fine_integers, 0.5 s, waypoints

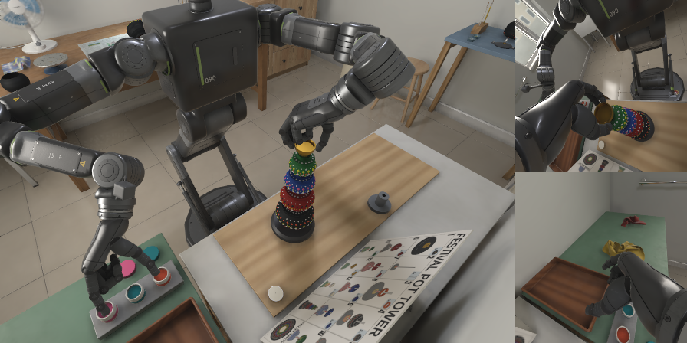R 454 -463 998, 63 10 -77, 13 -99 -2, 58, tips 15 -3 124, 15 97 125, 6 44 74, -10 41 66, -21 39 59. L 450 -19 1118, 1 1 -100, 82 57 1, 43, tips 15 -18 124, 24 -75 125, 7 -76 126, -10 -43 56, -22 -42 51. Base. Camera 749 -382 1515, -55 41 -73, 61 79 -1
45393,-46284,99753,-28965,-1784,-10314,5844,1536,-298,12419,1470,9740,12511,624,4352,7419,-965,4060,6640,-2136,3936,5914,44981,-1885,111758,14611,27753,133,4296,1465,-1768,12446,2438,-7495,12537,659,-7633,12561,-1006,-4309,5566,-2203,-4211,5065,0,0,0

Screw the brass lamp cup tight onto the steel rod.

45406,-46264,99758,-28966,-1778,-10311,5857,1538,-314,12417,1475,9736,12514,625,4353,7429,-967,4064,6655,-2118,3936,5916,44962,-1853,111743,-189,31403,168,5500,1531,-1247,12449,2438,-8184,12534,659,-8195,12558,-1001,-4066,6301,-2108,-3990,5696,-10,1,-1
